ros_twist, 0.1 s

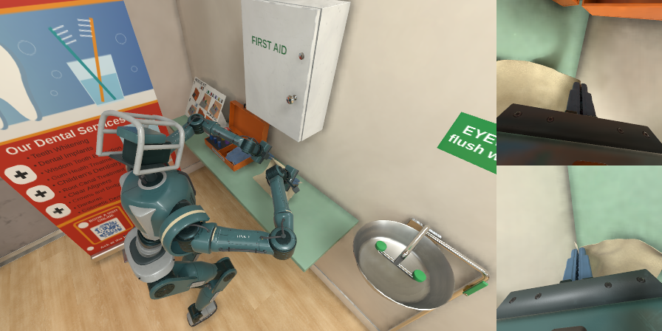R 602 -198 107, 71 0 -71, -70 -14 -70, 2. L 620 16 111, 70 0 -71, 71 1 70, 2. Base. Camera -4 -684 935, 41 60 -69, 81 -59 -4

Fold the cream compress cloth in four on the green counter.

right_twist: {linear: {x: -0.046, y: 0.000, z: 0.047}, angular: {x: 0.00, y: 0.09, z: -0.01}}
right_gripper: {position: 0.000}
left_twist: {linear: {x: -0.060, y: 0.006, z: 0.068}, angular: {x: 0.00, y: 0.08, z: -0.08}}
left_gripper: {position: 0.000}
cmd_vel: {linear: {x: 0.000, y: 0.000}, angular: {z: 0.00}}
